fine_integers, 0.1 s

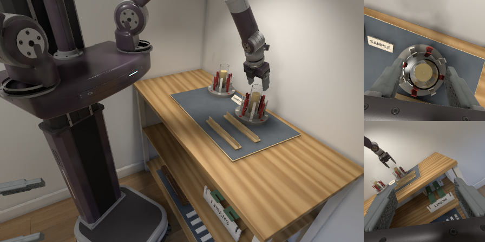R 259 -345 1019, 60 79 -7, 72 -58 -38, 94. L 464 521 1003, 17 44 -88, 93 -37 0, 68. Base. Camera 625 -408 1408, -42 70 -57, 85 52 2
25921,-34525,101900,-17736,-4810,-13590,9400,46390,52112,100281,-23235,-15778,-5727,6815,0,0,0

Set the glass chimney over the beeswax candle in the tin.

25886,-34553,101900,-17729,-4818,-13603,9400,44994,50967,104028,-23243,-15787,-5701,6815,-1,-1,1
